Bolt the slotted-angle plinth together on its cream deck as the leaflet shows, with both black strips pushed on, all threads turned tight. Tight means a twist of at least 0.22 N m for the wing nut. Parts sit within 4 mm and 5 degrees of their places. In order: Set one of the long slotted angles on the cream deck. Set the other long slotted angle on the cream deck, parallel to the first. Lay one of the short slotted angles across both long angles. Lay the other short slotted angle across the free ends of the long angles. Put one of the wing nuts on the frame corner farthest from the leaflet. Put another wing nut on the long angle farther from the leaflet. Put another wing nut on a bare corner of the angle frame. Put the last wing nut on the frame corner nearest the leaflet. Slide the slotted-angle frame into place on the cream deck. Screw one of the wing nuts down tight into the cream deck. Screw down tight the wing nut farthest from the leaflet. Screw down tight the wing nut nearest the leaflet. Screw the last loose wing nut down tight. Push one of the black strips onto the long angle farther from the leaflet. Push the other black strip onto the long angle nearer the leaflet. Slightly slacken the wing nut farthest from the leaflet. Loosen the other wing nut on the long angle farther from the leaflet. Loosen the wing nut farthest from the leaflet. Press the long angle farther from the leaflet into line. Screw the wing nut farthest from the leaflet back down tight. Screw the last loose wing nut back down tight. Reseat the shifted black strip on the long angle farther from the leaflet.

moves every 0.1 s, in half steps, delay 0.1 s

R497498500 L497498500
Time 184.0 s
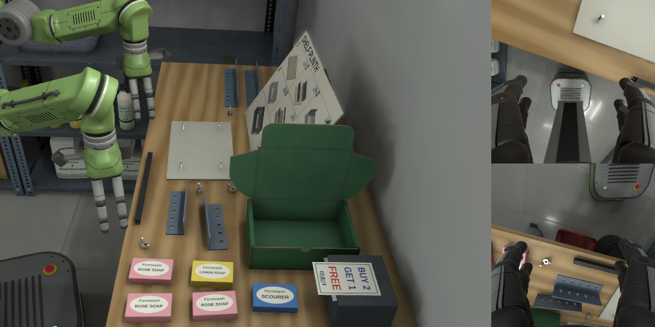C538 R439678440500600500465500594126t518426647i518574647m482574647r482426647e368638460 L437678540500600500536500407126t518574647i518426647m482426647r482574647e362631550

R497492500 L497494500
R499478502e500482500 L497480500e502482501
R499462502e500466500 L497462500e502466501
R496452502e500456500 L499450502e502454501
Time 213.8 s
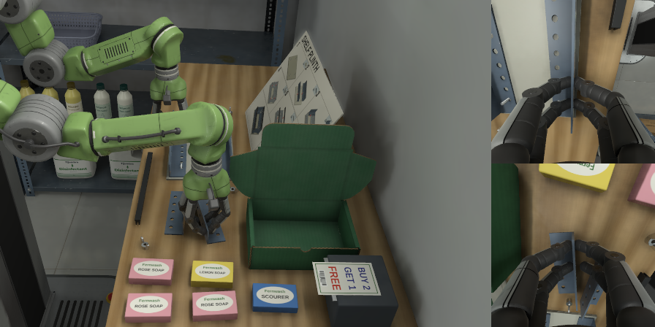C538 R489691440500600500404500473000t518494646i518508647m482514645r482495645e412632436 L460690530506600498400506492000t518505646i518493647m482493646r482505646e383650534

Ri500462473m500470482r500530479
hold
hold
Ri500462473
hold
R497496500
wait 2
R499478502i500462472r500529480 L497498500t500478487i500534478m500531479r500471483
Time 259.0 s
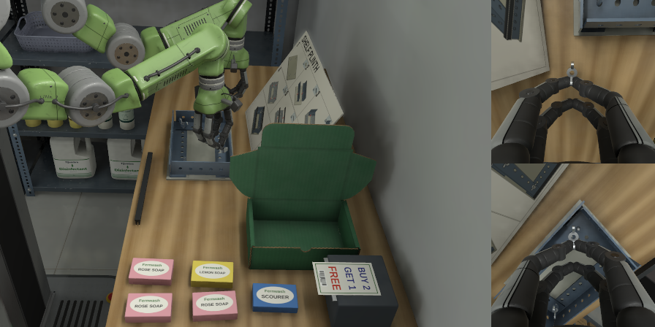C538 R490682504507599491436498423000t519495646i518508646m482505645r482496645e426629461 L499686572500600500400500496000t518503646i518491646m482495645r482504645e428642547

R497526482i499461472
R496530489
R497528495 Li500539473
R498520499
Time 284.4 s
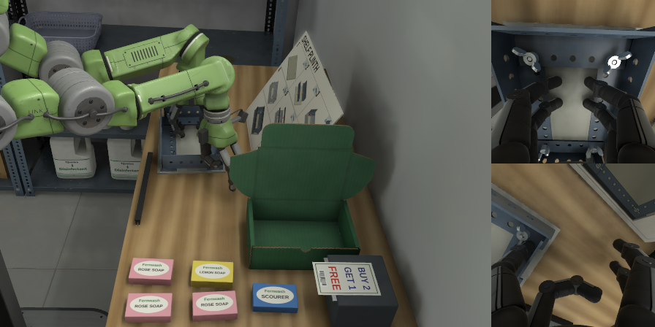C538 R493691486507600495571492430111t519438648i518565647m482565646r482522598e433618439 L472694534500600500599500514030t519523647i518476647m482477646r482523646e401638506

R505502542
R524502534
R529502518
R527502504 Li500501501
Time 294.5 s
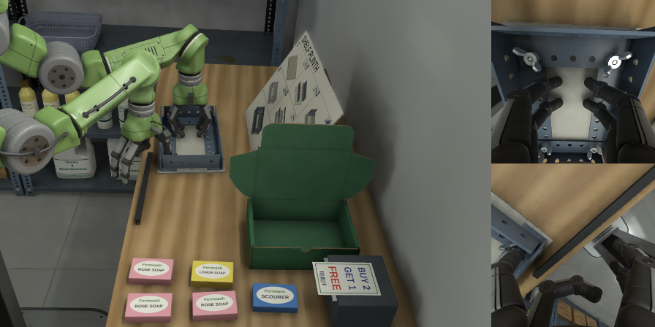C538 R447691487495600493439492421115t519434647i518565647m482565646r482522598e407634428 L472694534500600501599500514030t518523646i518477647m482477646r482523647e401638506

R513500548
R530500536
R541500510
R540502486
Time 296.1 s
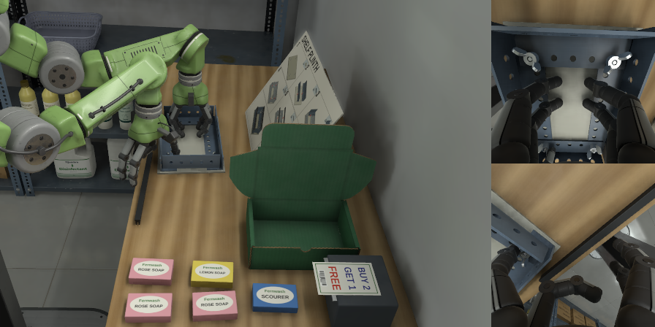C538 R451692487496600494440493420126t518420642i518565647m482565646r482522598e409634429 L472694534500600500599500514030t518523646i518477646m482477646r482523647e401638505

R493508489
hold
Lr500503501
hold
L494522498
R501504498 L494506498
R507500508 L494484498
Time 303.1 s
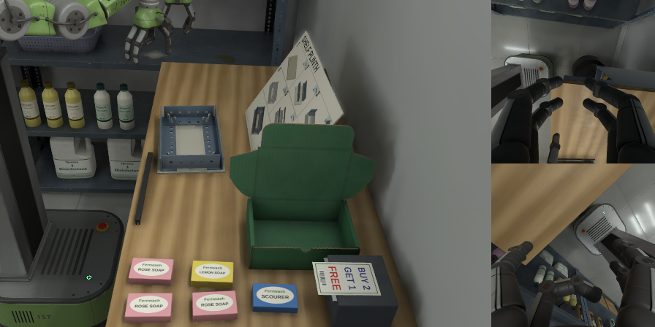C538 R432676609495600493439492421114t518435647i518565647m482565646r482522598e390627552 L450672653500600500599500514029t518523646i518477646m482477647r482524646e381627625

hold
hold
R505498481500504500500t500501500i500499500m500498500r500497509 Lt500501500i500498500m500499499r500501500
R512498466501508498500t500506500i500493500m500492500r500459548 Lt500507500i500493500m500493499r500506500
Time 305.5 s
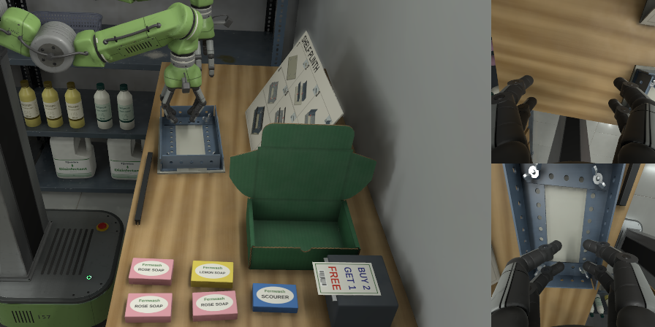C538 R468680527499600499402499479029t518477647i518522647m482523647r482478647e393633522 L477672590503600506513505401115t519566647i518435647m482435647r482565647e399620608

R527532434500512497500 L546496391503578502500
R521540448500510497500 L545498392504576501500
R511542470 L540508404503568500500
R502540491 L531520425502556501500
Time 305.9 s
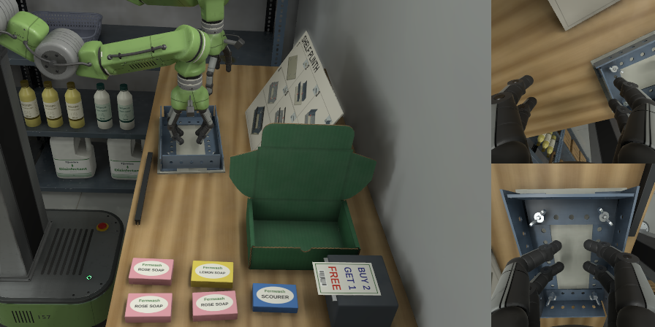C538 R474687514500600501401500487030t518477647i518523647m482523647r482477647e397635518 L487672567504600508458509410115t519566647i518435647m482435647r482565647e412613596

R498534503 L516530457500534500500
R496526505 L505534484498516499500
R496518505 L500526500
R498516503 L499508504
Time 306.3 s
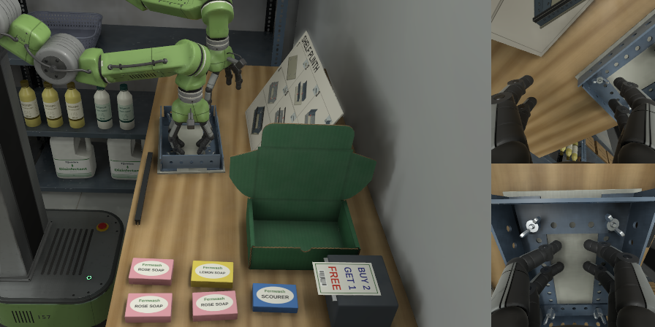C538 R474694514500600501401500487030t518477647i518523647m482523647r482477647e397638517 L490679558505600508439509422115t519566647i518435647m482435647r482565647e418610588

R496520502i500499500
R496526502
R496528502
hold
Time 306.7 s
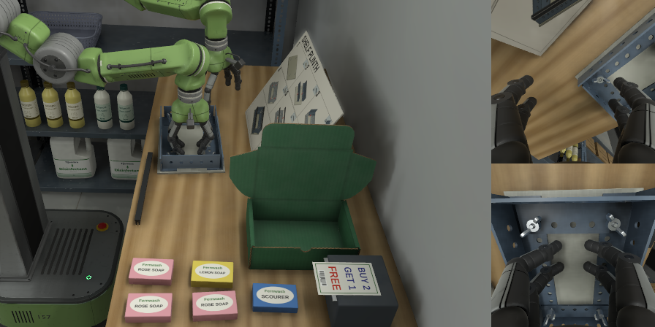C538 R474695514501600500401501487031t518477647i518524646m482523646r482478646e398638517 L490679558506600507439509421115t519566647i518435647m482435647r482565647e418611589

Ri500498501
Rm500499501r500498501
hold
Ri500497502m500499502
L504500501
Ri500496502 L506502502
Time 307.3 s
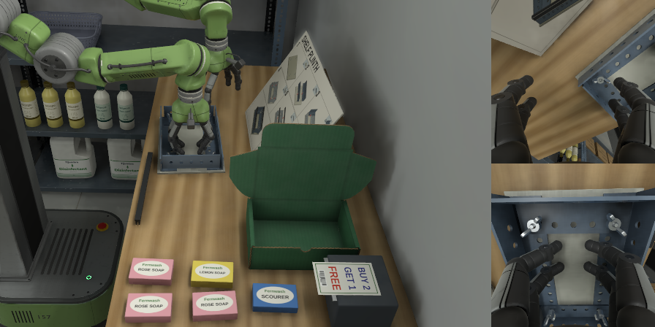C538 R475695514501600500401501487031t518477646i518524646m482524646r482478646e398638517 L490679558506600507439509421115t519566647i518435647m482435647r482565647e418611589

Rr500498501 L506502502
hold
Rt501500500r500497501
hold
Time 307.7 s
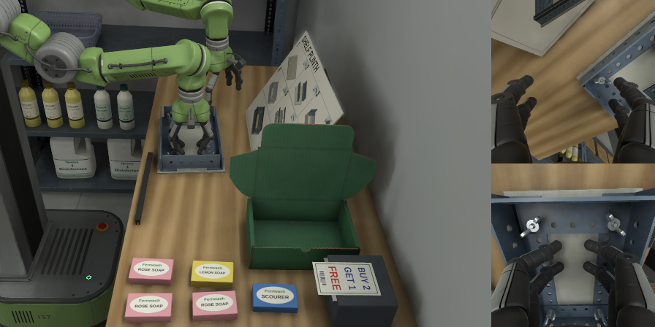C538 R474694514500600500401500487030t519477647i518524647m482523646r482478646e398638517 L490679559506600507439509421115t519566647i518435647m482435647r482565647e419610589

Lr500493501
Ri500496501 Lr500483503
R496528502 Lr500483503
Rt500499500 Lr500483502
Rt499499500 Lr500483501
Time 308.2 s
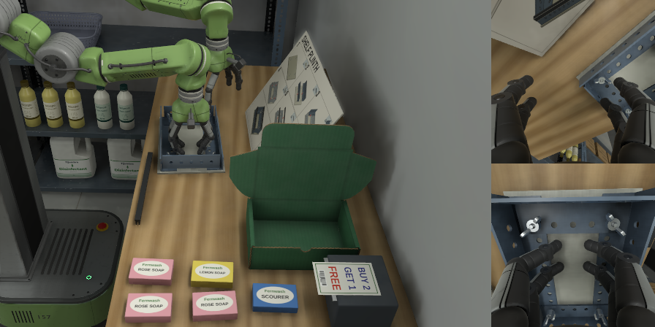C538 R474694514500600500401500487030t519477647i518524647m482523647r482477646e398638517 L490679559506600507439509421115t519566647i518435647m482435647r482550650e419610589

Lr500483500
Lr500483499
Lr500483498
Lr500484497
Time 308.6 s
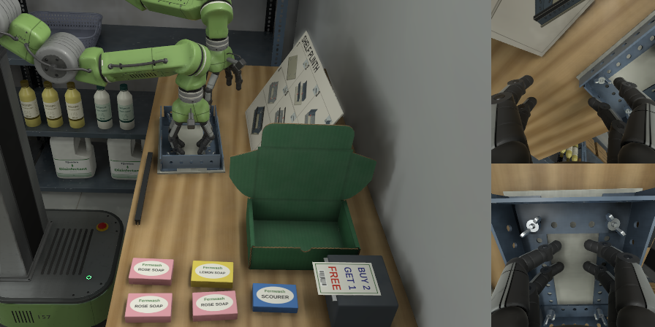C538 R474694514500600500401500487031t518476647i518524647m482523647r482477646e398638517 L490679559506600507439509421115t519566647i518435647m482435647r482530650e419610589

Rt500501500 Lr500484496
Ri500495501r500496501 Lr500484495
Lr500485494
Lr500485494
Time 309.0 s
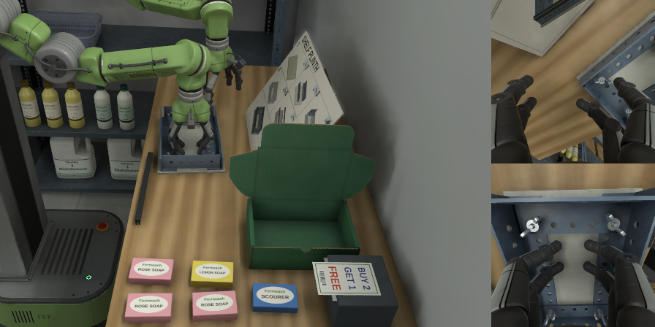C538 R474694514500600500401500487030t518477647i518524647m482523647r482477646e398638517 L490679559506600507439509421115t519566647i518435647m482435647r482511645e419610589

L503506500r500486493
L503518500r500486492
L503532500r500487491
Rm500501502 L503542500r500487491
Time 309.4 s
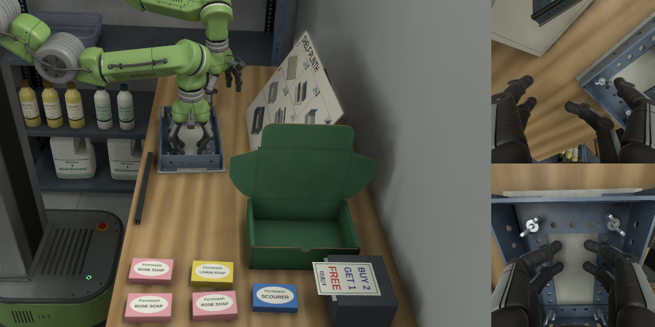C538 R474694514500600500401500487030t518477647i518523647m482522646r482477646e398638517 L490680559506600507439509421115t519566647i518435647m482435647r482495638e419611589

L504542498500498500500r500489491
L504536498r500492492
L498528503r500496494
L481514508r500498495
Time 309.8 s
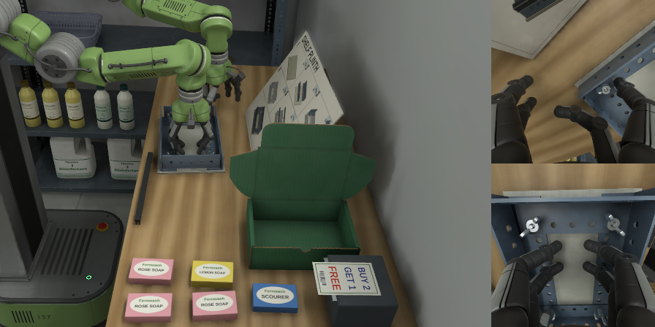C538 R474694514500600500401500487030t518477647i518523647m482522647r482477646e398638517 L490689559505600507440509421115t519566647i518435647m482435647r482481626e420613588

Rm500502501r500497502 L471504518r500498495
L474502533r500498495
L489504545r500499495
L511504547t499499500r500499495
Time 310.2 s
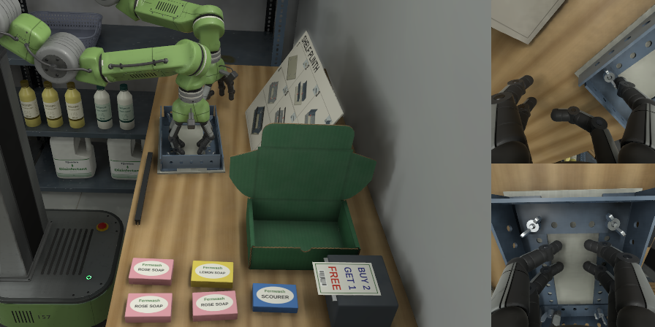C538 R475694514500600500401500487030t518477647i518524647m482523647r482477647e399638517 L485690563506600507440509421117t519568646i518435647m482435647r482479620e414618592

R496528502500500500500i500495500 L528502535r500499495
Rr500497501 L540502514r500499495
L542502490r500499495
L532500467r500500495
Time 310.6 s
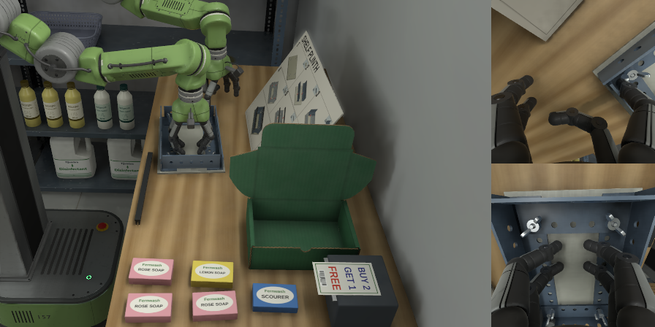C538 R475694514500600500401500487029t518477647i518523647m482523647r482477647e398638517 L490690569505600507439509421118t518568646i518435647m482435647r482477613e416617594

L515500453500500500500r500500495
L493500451r500500495
L476502463r500500495
Rr500496501 L464504487r500500495
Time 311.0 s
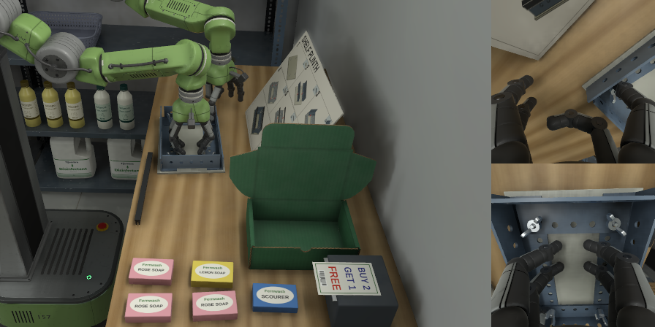C538 R475694514500600500401500487029t518477647i518523647m482524646r482478646e398638517 L492690560505600507439509421110t518561648i518435647m482435647r482477607e421613589

Rm500500501 L462504513r500500495
Rr500495501 L471502536r500501495
L490502548r500501495
L514502547r500501496
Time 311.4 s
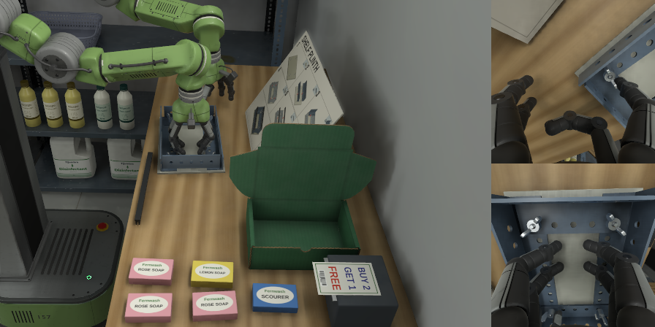C538 R475694514500600500401500487029t518477647i518522646m482523646r482477646e398638517 L485690564506600507440509421117t519567646i518435647m482435647r482478601e414618592

Ri500497501r500496502 L529502534
Ri500498501r500496502 L541502510
L540502486
L530502462
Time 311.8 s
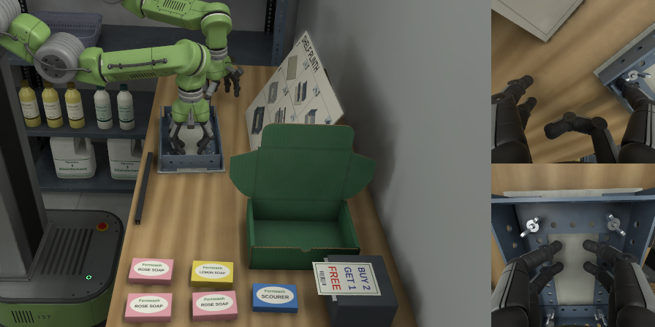C538 R474694514500600500401500487028t518477647i518522646m482523646r482477646e398638517 L490690568505600507439508421117t518568646i518435647m482435647r482478598e417617594

Ri500499501m500500502 L513502452
L492500453
L473502466
L462502490
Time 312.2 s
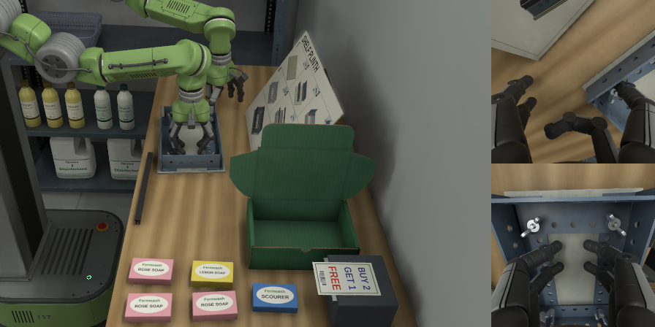C538 R475694514500600500401500487029t518477647i518522647m482524647r482478646e398638517 L491690560505600507439509421111t518562648i518435647m482435647r482478598e421614589

L462504516
Ri500499501r500495502 L473504537
L493504548
L515502545
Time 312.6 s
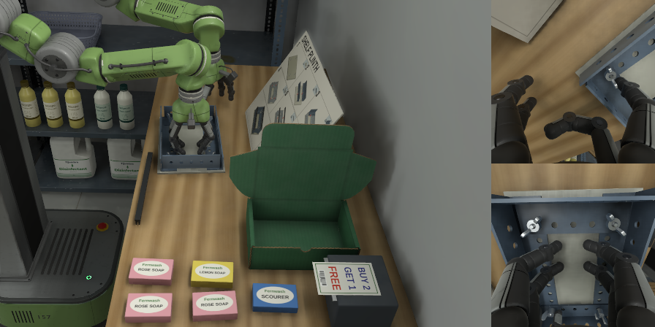C538 R475694514500600500401500487028t518477647i518522647m482523647r482477647e398638517 L485690564506600507440509421117t519568646i518435647m482435647r482478598e414619592

Ri500500501 L532502531
L541502507
L539502483
Ri500501501 L528500461
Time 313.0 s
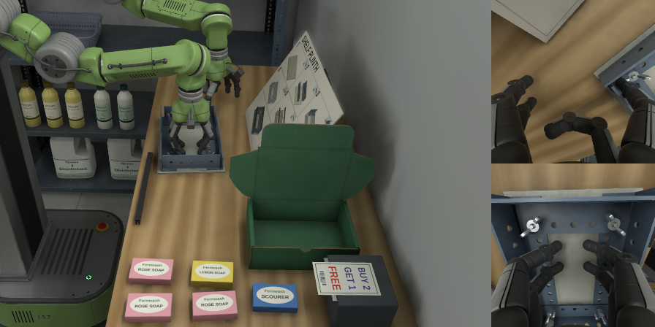C538 R475694514500600500401500487028t518477647i518522647m482523647r482477647e398638517 L491691568505600507439508421117t518568646i518435647m482435647r482478598e417617594

L509500451
Rr500495501 L489500453
L471502469
Rm500499501r500494501e492512501 L462502493e464518507
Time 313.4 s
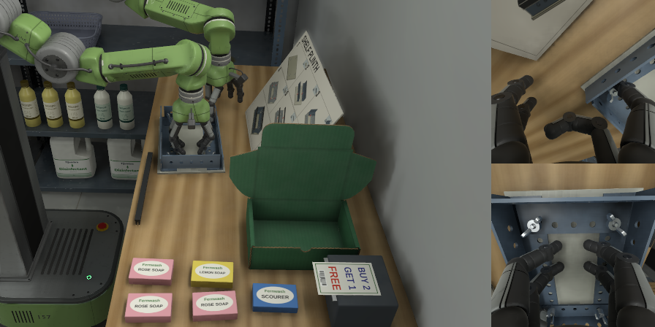C538 R475694514500600500401500487029t518477647i518523647m482524647r482478647e398638517 L491690560505600507439509421111t518562648i518435647m482435647r482478598e421614589

Ri500501501e492514501 L462504519e461520520
L476504540
Rr500495502 L494504549
Rm500499501 L518502545
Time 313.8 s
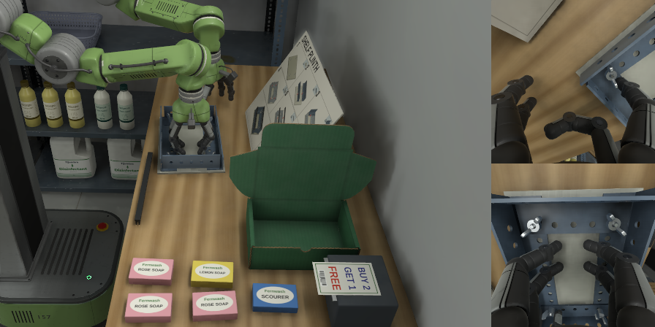C538 R475694514500600500401500487029t518477647i518522646m482524646r482477646e399638517 L485690564505600507440509421117t519568646i518435647m482435647r482478598e414618592

L534502527
Rt501500500m500499501 L542502502
Ri500502501 L537502479
L525500459
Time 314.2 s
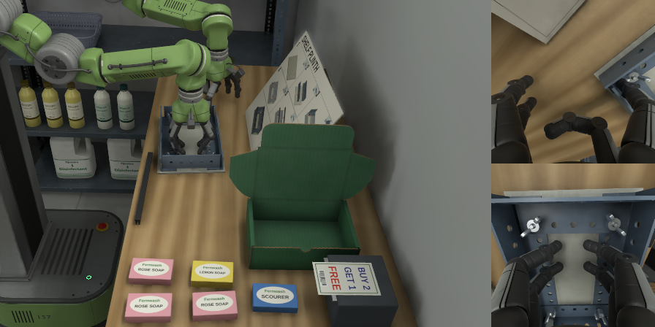C538 R475694514500600500401500487029t519477647i518522646m482523646r482476647e398638517 L491691568505600507439509421117t518568646i518435647m482435647r482478598e417616594

Rt499500500 L506500451
Ri500502501 L485500455
Rm500498501r500495502 L468502472
Rm500497502 L461504497
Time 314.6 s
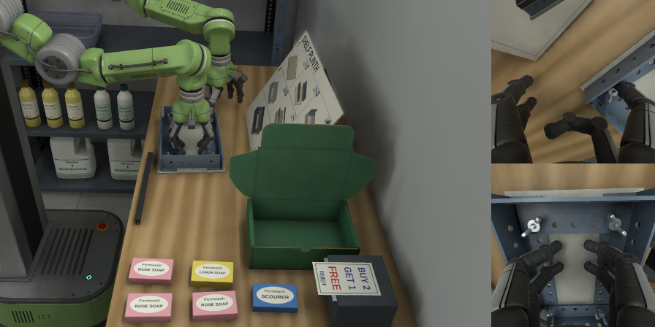C538 R475694514500600500401500487030t518477646i518523646m482524646r482477646e398638517 L491690560505600507439509421111t518562647i518435647m482435647r482478598e421613589

Rt500499500 L463504517
L479504527
Rm500497501 L494504526
Rm500497501 L504506524
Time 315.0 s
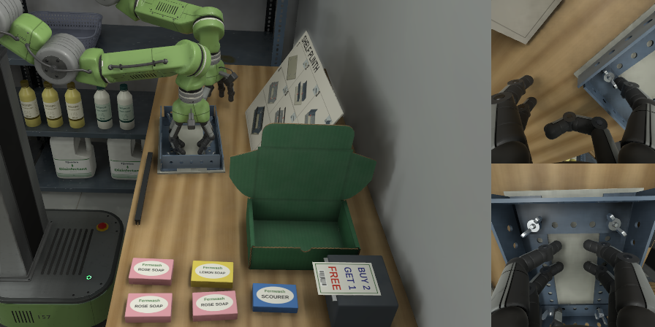C538 R475694514500600501401500487030t518477646i518522646m482524647r482477647e398638517 L485691563506600507440509421117t519567646i518435647m482435647r482478598e414618591

Ri500502502 L509506520
L511506519
Ri500503502 L511506519
Rm500497501 L512508517
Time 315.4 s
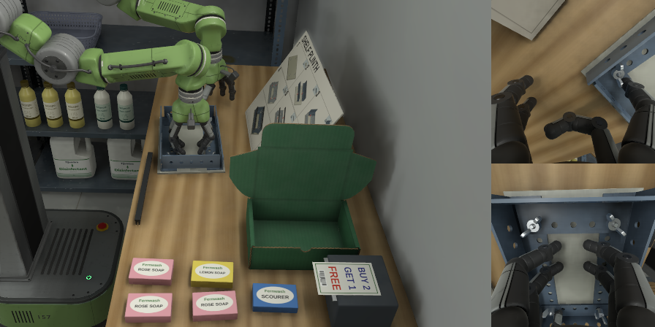C538 R475694514500600501401500487029t518477646i518522646m482523647r482476647e398638517 L486691565505600506440508421123t519574644i518435647m482435647r482478598e414618593

L512508517
L512508517
Ri500504502 L512508517
Rr500497501 L512508517
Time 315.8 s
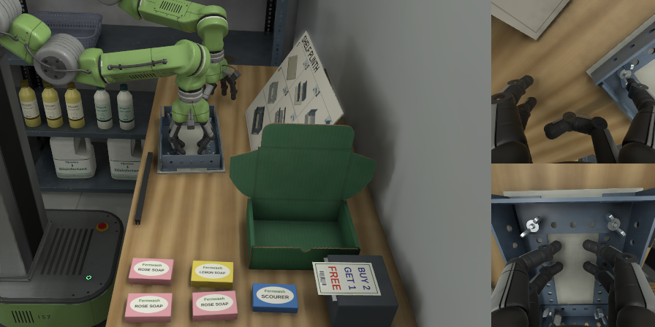C538 R474694514501600501401501487029t518477646i518522646m482523647r482476647e398638517 L487692567505600506439508421126t519579642i518435647m482435647r482478598e415618594

Ri500505502
R496528502
hold
Ri500506502m500498501r500498501
hold
L505506509
L502502501
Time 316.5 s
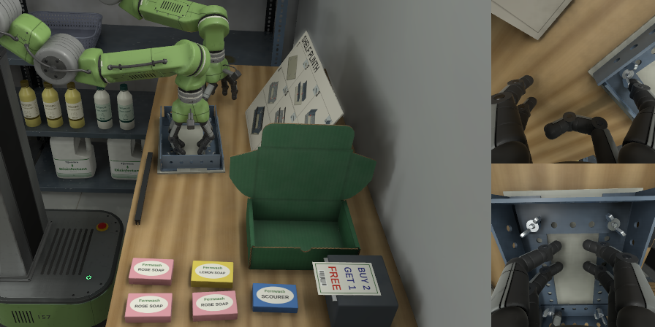C538 R474694514500600501401501487029t518477646i518522646m482523647r482476647e398638517 L487692567505600506439507421126t519581641i518435647m482435647r482478598e415618594

Ri500507502r500499501 L495498491
Rm500498501 L491492483
L491482483
L496466489
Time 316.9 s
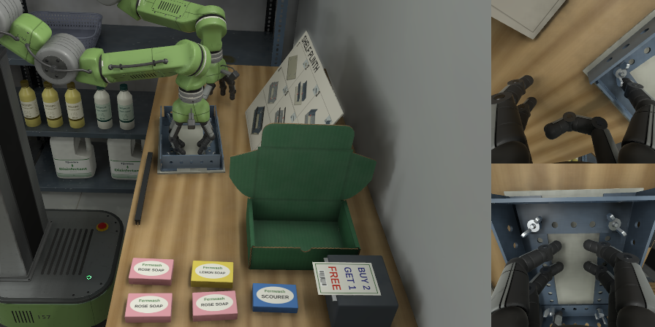C538 R475694514500600500401500487030t518477646i518523646m482524647r482477647e399638517 L486691565505600507439508421120t519571645i518435647m482435647r482478598e414618593

L498450493500498500500
Rm500496501 L494430495500490500500
Rr500497501 L482426493499476502500
L463452489499452502500
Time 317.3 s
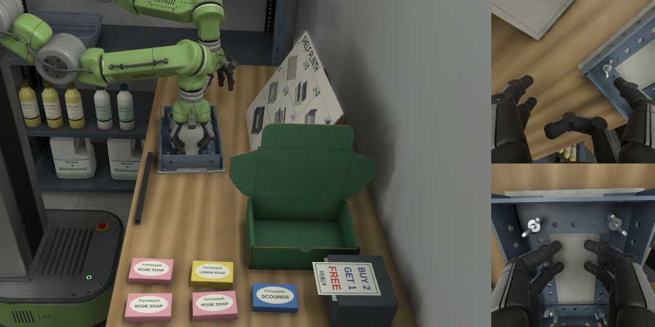C538 R475694514500600500401500487031t518477646i518523646m482524647r482478647e399638517 L484680564506600507442509419115t519566647i518435647m482435647r482478598e412615593

L448480484498434503500
Rm500495500 L442494482498428503500
L441496481499428502500
Rr500497501 L441498481500428503500
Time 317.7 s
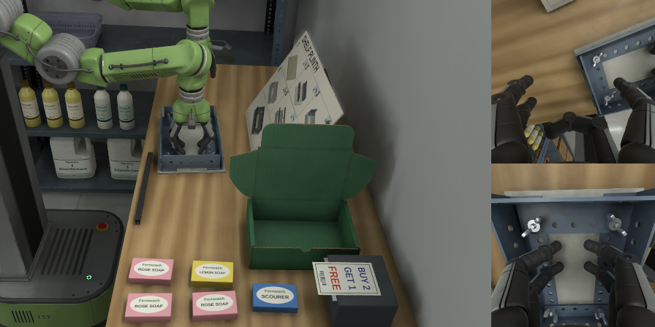C538 R475694514500600500401500487030t518477646i518523646m482524647r482477647e399638517 L474673561502600506480507402115t519566647i518435647m482435647r482478598e406616593

L444498481500428503500
Rt500501500 L445498482500428503500
L442498482502428504500
Rt501501500m500495501 L442498482502428504500
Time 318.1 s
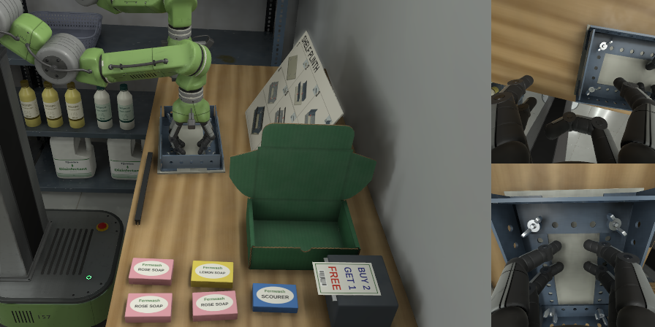C538 R475694514500600500401500487030t518477646i518523646m482524646r482477646e399638517 L462672557498600506532506405115t519566647i518435647m482435647r482478598e399620594

Ri500506503 L447502483503434502500
L456516485503444502500
Rm500495501 L467528489503458502500
L484536495500476503500
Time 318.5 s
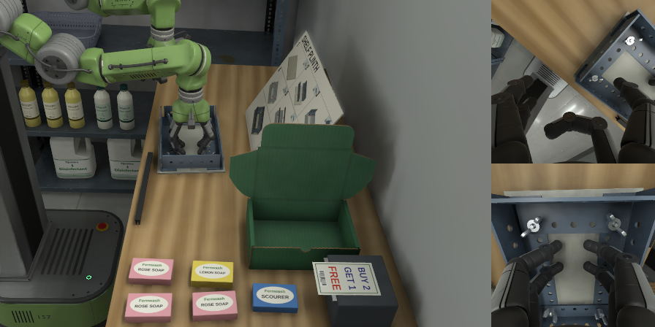C538 R475694514500600500401500487029t519477646i518522646m482523647r482477647e399638517 L450673553495600506572508431115t519566647i518435647m482435647r482478598e393624594

L497534498500490503500
L503520500
hold
Ri500507502
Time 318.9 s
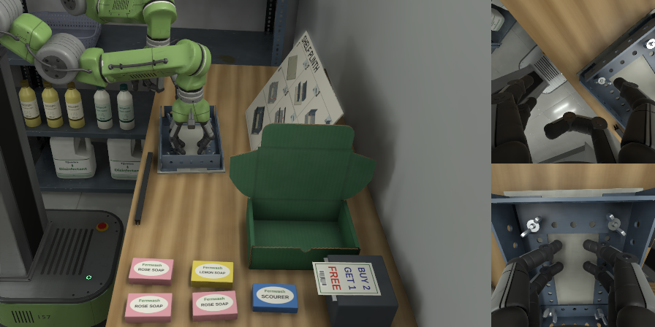C538 R475694514500600500401500487029t519478646i518522647m482523647r482476647e399638517 L447679553493600506579509440115t519566647i518435647m482435647r482478598e392628595

hold
Ri500508502r500498501 L503506500
L504518501498502499500
L504530501
Rm500496500 L502540501
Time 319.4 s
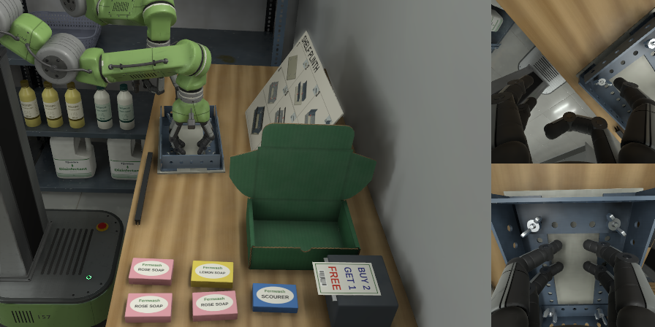C538 R475694514500600500401500487029t519478646i518522647m482523647r482477647e399638517 L447681553493600505579508439115t519566647i518435647m482435647r482478598e391629595

L503542500
Rr500499501 L503536500
L501526493
Rt499499500 L496514479
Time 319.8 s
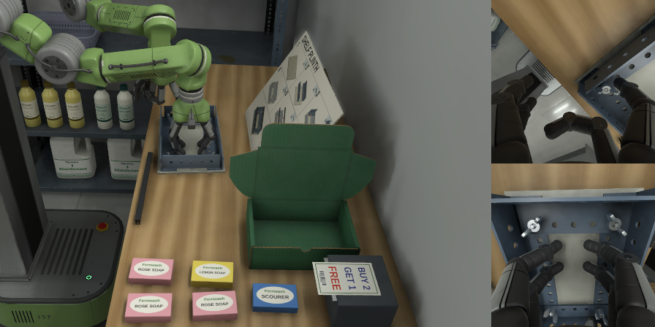C538 R475694514500600500401500487029t519478646i518523646m482523646r482477646e399638517 L447689553493600505579509439115t519566647i518435647m482435647r482478598e391632595

L484504469
L470500474
L456500488
Ri500507503r500497502 L455500508
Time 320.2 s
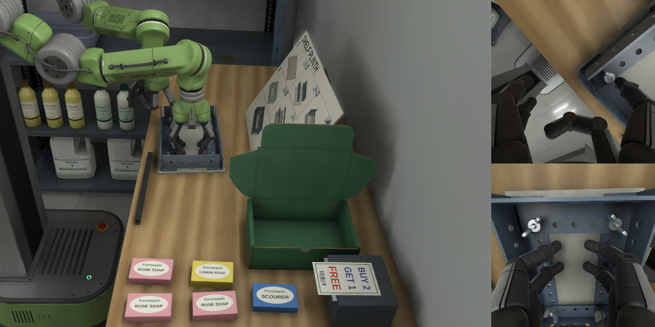C538 R475694514500600500401500487031t518477646i518524646m482523646r482478646e399638517 L443690548494600505579508439116t519567646i518435647m482435647r482478598e390633594

Rm500497501 L466502524
L489502537
L514502537
Rr500497501 L539502528
